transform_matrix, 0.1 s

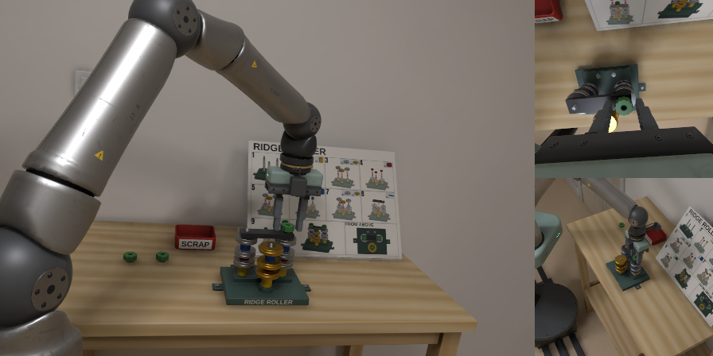R 595 -29 983, 0 0 -100, 72 -70 0, 39. Base. Camera -213 -494 1319, 81 53 -25, 57 -81 12
matrix: 0.696 0.718 0.003 0.595 0.718 -0.696 0.001 -0.029 0.003 0.001 -1.000 0.983; gripper: 0.039
base: 0.000 0.000 0.000

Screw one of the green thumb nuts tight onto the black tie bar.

matrix: 0.319 0.948 0.002 0.595 0.948 -0.319 0.002 -0.029 0.003 0.001 -1.000 0.983
